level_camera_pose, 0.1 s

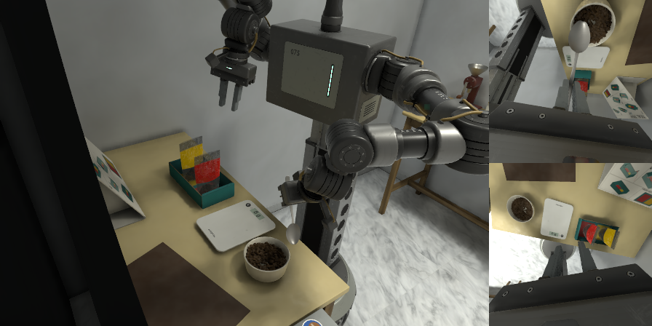R -34 386 906, -14 99 1, -87 -12 48, 30. L 130 543 687, -20 76 63, -96 -1 -29, 9. Base. Camera 808, 1 54 84, 100 -3 0
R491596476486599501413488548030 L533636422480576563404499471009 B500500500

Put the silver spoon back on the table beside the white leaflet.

R491597476487599501413488548030 L532636422480576563404499471000 B503500488
